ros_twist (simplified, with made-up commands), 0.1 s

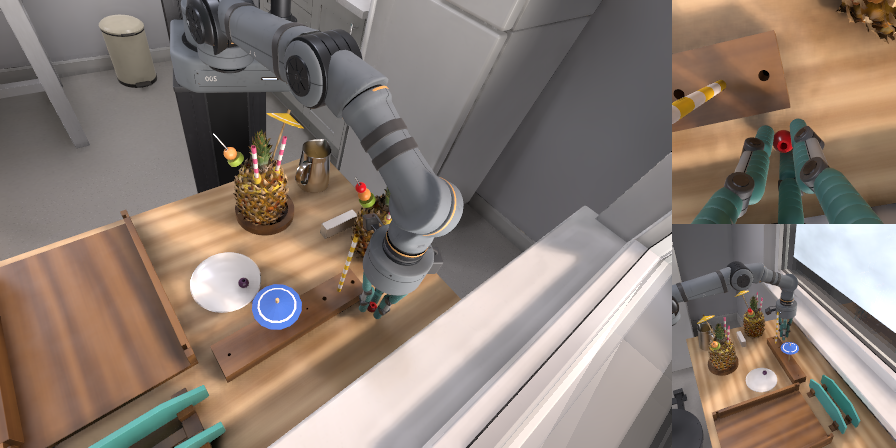R 682 222 32, 0 0 -100, -77 64 0, 20. Base. Camera 926 -19 638, -57 29 -77, 27 95 15

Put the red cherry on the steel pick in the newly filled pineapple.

twist: {linear: {x: -0.002, y: 0.001, z: 0.028}, angular: {x: 0.00, y: 0.00, z: 0.00}}
gripper: {position: 0.019}
cmd_vel: {linear: {x: 0.000, y: 0.000}, angular: {z: 0.00}}
